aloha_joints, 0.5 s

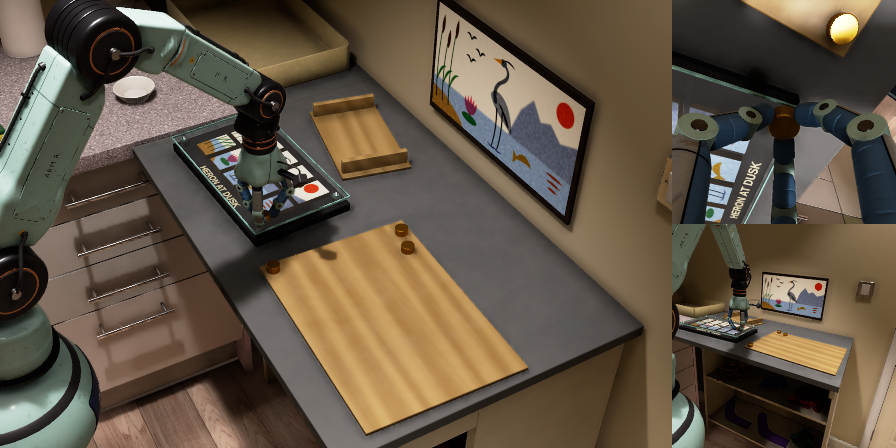R joints -20 22 105 -4 47 -159, 438 163 76, -1 -1 -100, -100 -2 1, 19, tips 0 -17 146, 15 9 146, -16 9 146. Torso joints 286. Base. Camera 72 -1130 1171, 28 71 -64, 93 -37 0
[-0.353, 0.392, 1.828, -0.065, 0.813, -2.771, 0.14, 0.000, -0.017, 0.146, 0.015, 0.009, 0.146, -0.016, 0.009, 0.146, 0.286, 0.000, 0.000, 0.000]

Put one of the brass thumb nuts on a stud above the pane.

[-0.386, 0.424, 1.810, -0.059, 0.803, -2.827, 0.03, 0.000, -0.008, 0.142, 0.004, 0.002, 0.140, -0.004, 0.003, 0.140, 0.286, 0.000, 0.000, 0.000]
